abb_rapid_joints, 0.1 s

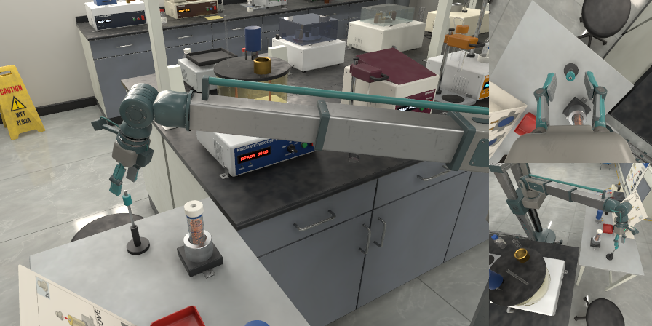R joints 31 98 254 238 -8 -75 -160, 918 -555 209, 26 -32 -91, -77 -63 0, 50. Torso joints 651. Base. Camera 1007 270 713, -38 -77 -51, -88 47 -4
MoveAbsJ [30.9,97.6,254.0,237.7,-8.3,-75.1,-159.6], vmax, fine, tool0;
g_MoveTo 49.9;
Set_torso [651.3];
Set_base [0.0,0.0,0.0];

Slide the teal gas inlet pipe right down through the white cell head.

MoveAbsJ [30.8,95.8,252.2,236.0,-8.4,-73.3,-159.3], vmax, fine, tool0;
